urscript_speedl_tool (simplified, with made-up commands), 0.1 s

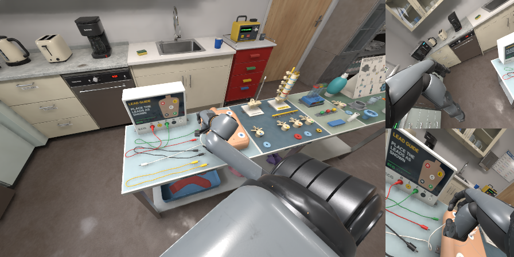R 44 481 459, -14 95 27, -19 -30 94, 9, tips 17 29 107, 26 64 109, 6 44 75, -13 40 67. L -514 63 130, 0 100 0, 58 0 -81, 96, tips 17 13 122, 29 -106 123, 6 -107 125, -18 -107 121. Base. Head -36 47. Camera 662, 0 74 68, 100 0 0

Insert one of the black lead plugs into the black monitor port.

right: speedl(in_tool([0.060, -0.052, 0.084, 0.11, -0.63, -0.24]), a=5)
right: rq_move(231)
right: set_thumb([0.000, 0.000, 0.000])
right: set_index([0.000, 0.000, 0.000])
right: set_middle([0.000, 0.000, 0.000])
right: set_ring([0.000, 0.000, 0.000])
left: speedl(in_tool([0.000, 0.000, 0.000, 0.00, 0.00, 0.00]), a=5)
left: rq_move(0)
left: set_thumb([0.000, 0.000, 0.000])
left: set_index([0.000, 0.000, 0.000])
left: set_middle([0.000, 0.000, 0.000])
left: set_ring([0.000, 0.000, 0.000])
set_base([0.000, 0.000, 0.00])
set_head([0.00, 0.00])
